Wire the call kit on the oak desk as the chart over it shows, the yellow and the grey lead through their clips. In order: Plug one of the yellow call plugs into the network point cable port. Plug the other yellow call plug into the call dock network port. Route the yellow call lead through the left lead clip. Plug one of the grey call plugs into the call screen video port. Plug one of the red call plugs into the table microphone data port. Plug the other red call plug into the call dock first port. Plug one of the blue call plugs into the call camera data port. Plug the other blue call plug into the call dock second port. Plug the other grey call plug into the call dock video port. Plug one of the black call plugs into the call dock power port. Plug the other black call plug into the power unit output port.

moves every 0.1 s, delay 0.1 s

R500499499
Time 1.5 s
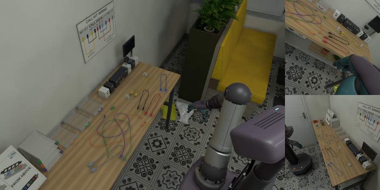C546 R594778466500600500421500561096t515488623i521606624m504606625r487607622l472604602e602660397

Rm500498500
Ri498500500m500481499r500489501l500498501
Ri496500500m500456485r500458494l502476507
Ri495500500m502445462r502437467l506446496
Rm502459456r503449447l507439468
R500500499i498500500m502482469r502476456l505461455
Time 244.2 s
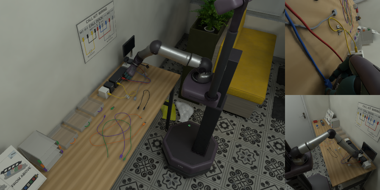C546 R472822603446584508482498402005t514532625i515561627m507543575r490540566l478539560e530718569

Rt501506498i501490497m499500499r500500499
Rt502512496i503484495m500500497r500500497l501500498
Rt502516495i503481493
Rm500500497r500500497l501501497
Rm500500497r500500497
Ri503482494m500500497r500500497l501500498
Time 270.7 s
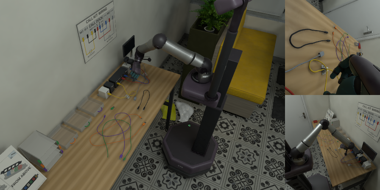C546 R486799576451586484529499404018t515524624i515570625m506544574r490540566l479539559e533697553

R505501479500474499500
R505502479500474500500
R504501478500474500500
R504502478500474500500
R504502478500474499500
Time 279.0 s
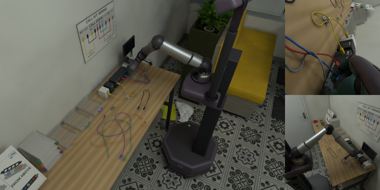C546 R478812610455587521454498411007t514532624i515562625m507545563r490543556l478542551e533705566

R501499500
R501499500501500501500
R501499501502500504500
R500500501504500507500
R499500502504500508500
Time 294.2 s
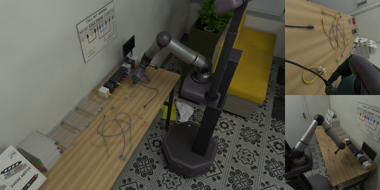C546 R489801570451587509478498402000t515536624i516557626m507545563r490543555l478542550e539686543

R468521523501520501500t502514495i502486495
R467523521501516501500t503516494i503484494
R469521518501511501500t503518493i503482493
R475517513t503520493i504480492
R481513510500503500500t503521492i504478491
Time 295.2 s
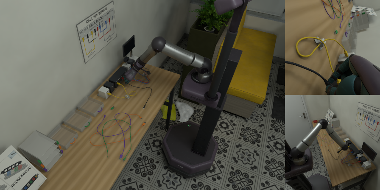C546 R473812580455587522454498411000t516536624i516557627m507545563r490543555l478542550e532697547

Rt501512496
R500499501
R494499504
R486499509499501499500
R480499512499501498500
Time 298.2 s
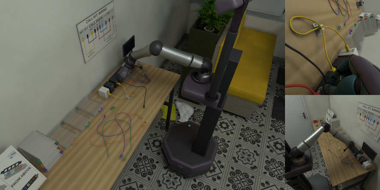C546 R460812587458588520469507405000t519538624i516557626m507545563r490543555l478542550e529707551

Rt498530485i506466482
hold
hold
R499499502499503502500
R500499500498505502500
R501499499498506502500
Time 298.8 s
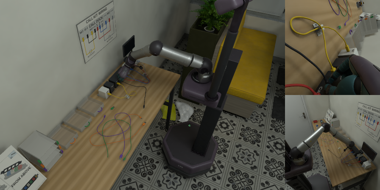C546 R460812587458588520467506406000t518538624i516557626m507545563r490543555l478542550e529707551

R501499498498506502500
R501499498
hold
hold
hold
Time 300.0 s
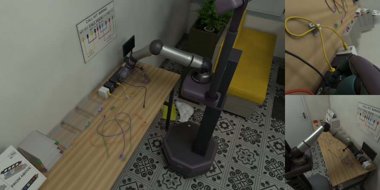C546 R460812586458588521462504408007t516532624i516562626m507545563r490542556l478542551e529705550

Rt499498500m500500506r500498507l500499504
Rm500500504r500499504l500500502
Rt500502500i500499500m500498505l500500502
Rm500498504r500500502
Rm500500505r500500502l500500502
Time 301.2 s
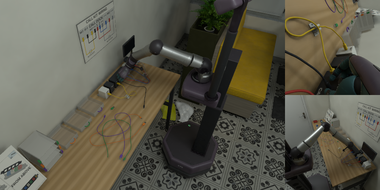C546 R460810586458588521462504408010t515529624i515565625m506544574r490540566l478540559e530703550

R525467487498504503500l500499501
R535469480497503504500
R542473474497499504500
R540482471497491503500
R534490471498483502500
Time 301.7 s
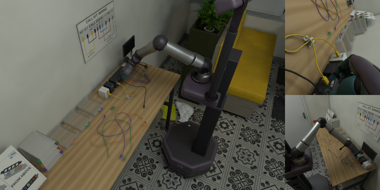C546 R471799580454587519460500408011t515529624i515565625m506544574r490540566l478539560e537689544

R526497472499477501500
R521500475499475500500
R519502476500474500500
R518502477500474500500
R517502478500474500500
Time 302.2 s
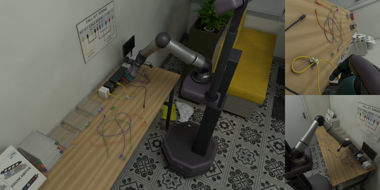C546 R481798569450586504489498401011t515529624i515565625m506544574r490540566l478539560e538688543

R517501478500474500500
R516501479500474499500
R516501479500474499500e495508493
R516501479499474499500e494509492
R516502479499474500500
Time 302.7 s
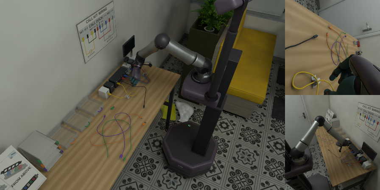C546 R487798559452586487524499403011t515529624i515565625m506544574r490540566l478539560e536690542

R516502479499474500500
R515502479500474500500
R515501479500475500500
R515501479500475500500
R516501478500474500500
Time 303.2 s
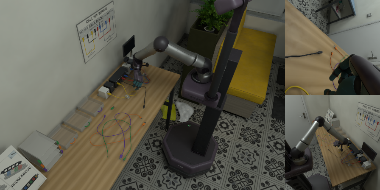C546 R493799550459586470556498417011t515529624i515565625m506544574r490540566l478539560e535692538

R516502478500474500500
R515501477500474500500
R515502477500474500500
R516502476500474500500
R516504476500474500500
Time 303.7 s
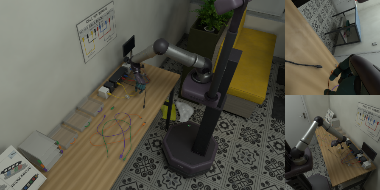C546 R499800541472586458581499442011t515529624i515565625m506544574r490540566l478539560e535693532

R516507475500474500500
R516511474500475499500
R516517474500475499500
R515522474500475500500
R513523478500478500500
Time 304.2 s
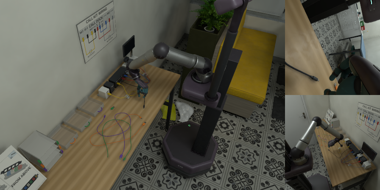C546 R506804531488586451596498473011t515529624i515565625m506544574r490540566l478539560e534697523

R511520482500483500500
R507513489501489500500
R504507495
hold
hold
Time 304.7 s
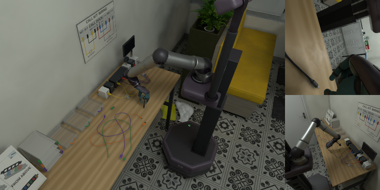C546 R509811525498587450600498492011t515529624i515565625m506544574r490540566l478539560e534701519

hold
R501507500
R501514500499499500500
R501519500
R502519501
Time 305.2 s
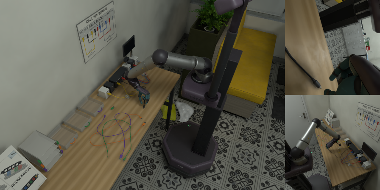C546 R509814525498587450600498493011t515529624i515565625m506544574r490540566l478539560e532703519

R502517501500499500500
R502515501
R501514500
R501513500
R501509500
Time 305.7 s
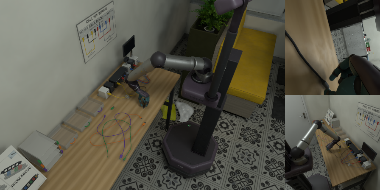C546 R509821525499587450600498494011t515529624i515565625m506544574r490540566l478539560e531708519

hold
hold
hold
Rt501504500i500495500
hold
Rt501505500i500494500
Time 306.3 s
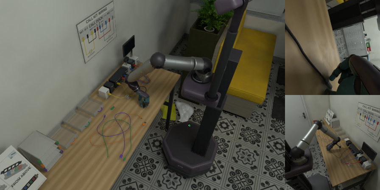C546 R509822525499587450600498494007t514531624i515563626m506544574r490540566l478539560e530709520

Rt501505500i501494500
Ri501493500
Rt501504500i501492499
Rt500504500i501491499
Rt500502499i501493498
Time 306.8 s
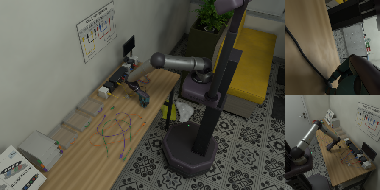C546 R509822525499587450600498494001t515535625i515559627m506544574r490540566l478539560e530709520

Rt501507497i502489496m500500498r500500499l501500498
Rt502512496i503485494m501500497r500500497
Rt503515495i502487495l501500497
Rt503515496i502489495m500500497r500500497
Rm500500497r500500497l501500497
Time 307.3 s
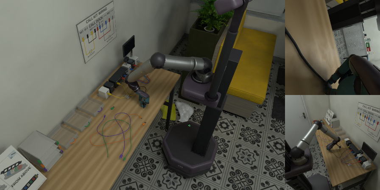C546 R509822525499587450600498494000t514534624i516554626m507544571r490540563l479539557e530709520

Rm500500497r500500497
hold
Ri502486495m500500497r500500497l500500498
hold
R501496500t503519493i504480492m500500497r500501497l500501498
R501486500t503521492i504478491m500500497
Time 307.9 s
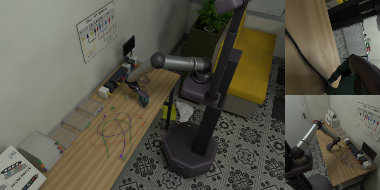C546 R509822525499587450600498494000t515536624i516557626m506544567r491540559l479539553e530709520

R499474502500502501500t503522491i503477490l500501499
R494462504500507501500t505518493i498480491m500501498r499501499l500501499
R489457506500513501500t506511497i500486495m500501498
R483461508500518500500t506510497i501489496r499501499l500501499
R479469509500522500500r500501499
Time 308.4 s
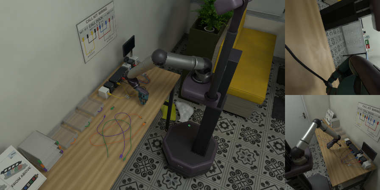C546 R506810526494587450599499486000t515536624i516556626m507545563r490541557l479541552e533700521

R477475510500524500500l500501499
R476479510499525500500r500502499
R476480510499525500500
R477481510499525500500
R477482510500525500500
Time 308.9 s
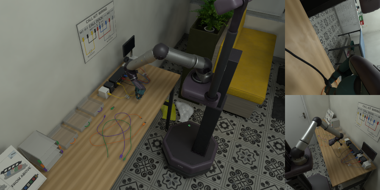C546 R496801529479587455589498455000t517536624i516557626m507545562r490543556l478542551e534695527

R479484509500525500500t500511496
R480487510500525500500
R482489510500525501500e504492505
R484491510500525501500
R486494510500525501500
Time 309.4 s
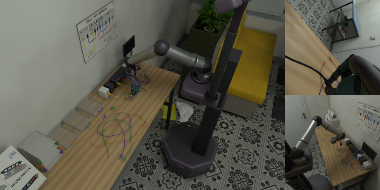C546 R487796534465587464569498428000t516536624i516557626m507545562r490543556l478542551e536691530

R488497511499525500500
R490500512499525500500
R492502512500525500500
R494504511500525501500
R495505511500525501500
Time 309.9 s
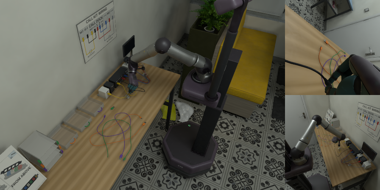C546 R482795538455587478541498409000t516536624i516557626m507545562r490543556l478542551e538688532

R495506511500525501500
R495506511500525500500
R495506511500525500500
R495506510500525500500
R494506510500525500500
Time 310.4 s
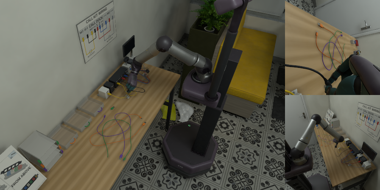C546 R479798543450587494508498400000t516536624i516557626m507545562r490543556l478542551e539686532

R494506511500525500500
R492507512500525500500
R488510514500525500500e498504493
R481514516500524500500
R472520519501522501500
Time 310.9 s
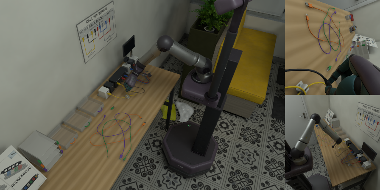C546 R475801548451587511474497403000t516536624i516557626m507545562r490543556l478542551e539686530

R467522519501518501500t501513496i502486496
R468522518500513501500t501515495i503484495
R473518515500509501500t501517494i503482493
R479514512t502519493i504480492
R486510508t503521492i504478491
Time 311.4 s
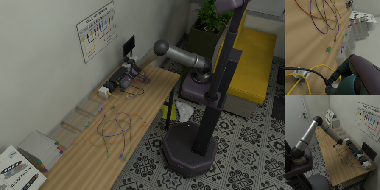C546 R463810555455587521455498411000t515536624i516556626m507545562r490543556l478542551e534695532

R492506505t503515495i501485494
Rt505509497i495489495
Rt507509498i500488496
Rt506510497i501488496
hold
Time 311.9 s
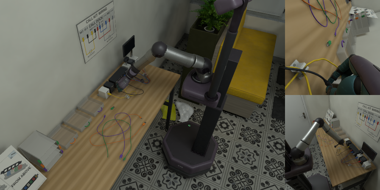C546 R460812557454586521454498411000t515536624i516557626m507545562r490543556l478542551e533698533

hold
hold
R494499504501502502500
R487499508502503504500
R481499511503504506500
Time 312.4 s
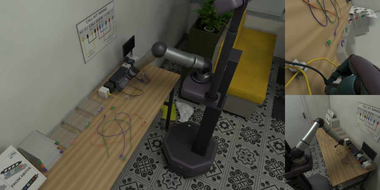C546 R458812558453585523453498412000t517536624i516557626m507545562r490543556l478542551e532698533

R479499512504504507500
R482499511
R486499509t501511496i501489496
R490499507501501502500
R492499505
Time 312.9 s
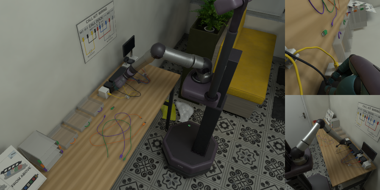C546 R451812562449582527450498414000t516536624i516557626m507545562r490543556l478542551e531701534

R494499504
R495499503
R497499503
Rt500513496i502486495
Rt500515495i503484494
